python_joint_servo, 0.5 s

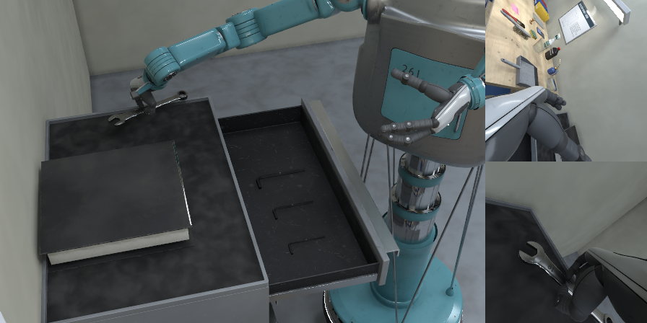R joints 20 59 -4 77 21 -102 96, 360 -670 997, 1 0 -100, -37 -93 0, 6, tips 18 33 106, 18 62 107, 6 45 63. L joints 45 20 -27 139 30 -79 139, 444 23 1340, 32 -94 11, -87 -24 44, 96, tips 15 12 123, 21 -106 124, 4 -106 125. Torso joints 419. Camera 1339 297 2011, -62 -42 -67, -54 84 -3
right.servo_j([0.345, 1.030, -0.068, 1.340, 0.361, -1.782, 1.679])
right.gripper.move(0.006)
right.move_thumb(0.018, 0.033, 0.106)
right.move_index(0.018, 0.062, 0.107)
right.move_middle(0.006, 0.045, 0.063)
left.servo_j([0.778, 0.346, -0.477, 2.432, 0.522, -1.371, 2.431])
left.gripper.move(0.096)
left.move_thumb(0.015, 0.012, 0.123)
left.move_index(0.021, -0.106, 0.124)
left.move_middle(0.004, -0.106, 0.125)
torso.move(0.419)

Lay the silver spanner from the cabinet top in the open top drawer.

right.servo_j([0.257, 1.054, -0.025, 1.434, 0.384, -1.784, 1.683])
right.gripper.move(0.000)
right.move_thumb(0.019, 0.040, 0.103)
right.move_index(0.019, 0.055, 0.104)
left.servo_j([0.777, 0.346, -0.476, 2.435, 0.522, -1.373, 2.432])
left.move_thumb(0.015, 0.010, 0.124)
left.move_index(0.021, -0.104, 0.125)
left.move_middle(0.004, -0.103, 0.125)
